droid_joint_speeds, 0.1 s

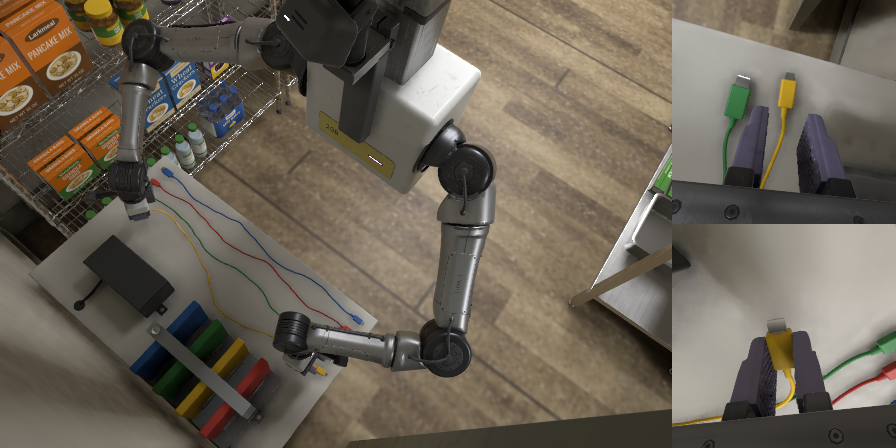R joints 49 66 -77 100 -118 66 -112, 460 -418 49, 11 -6 -99, -49 -87 0, 17. L joints 47 33 -71 99 45 -108 155, 463 204 55, -3 36 -93, 100 10 0, 26. Torso joints 453. Base. Camera 629 298 1267, -37 -21 -91, -63 78 7

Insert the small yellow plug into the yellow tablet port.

[0.05, -0.02, -0.05, 0.18, -0.02, 0.01, -0.52, 1.00, 0.00, 0.00, 0.00, 0.00, 0.00, 0.00, 0.00, 0.72, 0.000, 0.000, 0.000, 0.00]
